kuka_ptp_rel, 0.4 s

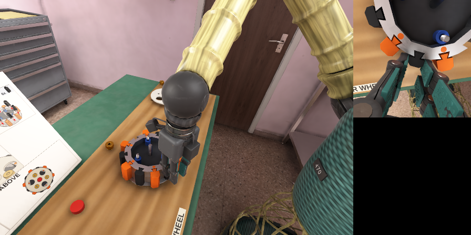R joints 134 8 53 114 128 53 104, 569 116 78, -1 0 -100, -44 -90 1, 22. Torso joints 510. Camera 518 389 463, 18 -78 -60, -95 -30 10

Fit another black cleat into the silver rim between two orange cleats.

PTP_REL {A1 -0.10, A2 -0.16, A3 -0.16, A4 -0.02, A5 -0.18, A6 -0.18, A7 0.16}
GRIP(37.1)
